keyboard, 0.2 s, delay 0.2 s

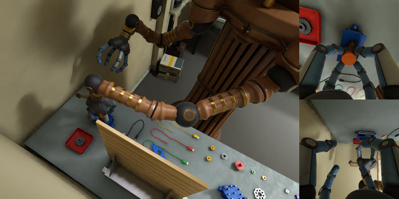R -171 755 728, -44 61 -66, 44 -49 -75, 100, tips 0 -60 179, 59 0 179, 0 60 179, -59 0 179. L -185 879 471, 0 100 0, -51 0 86, 48, tips 0 34 178, 34 0 179, 0 -34 179, -33 0 179. Base. Camera 965, 7 83 56, 100 -9 0

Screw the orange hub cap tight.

L> r1 s1 e8 x14 thumb 0 -3 0 index -4 0 0 middle 0 3 0 ring 3 0 0
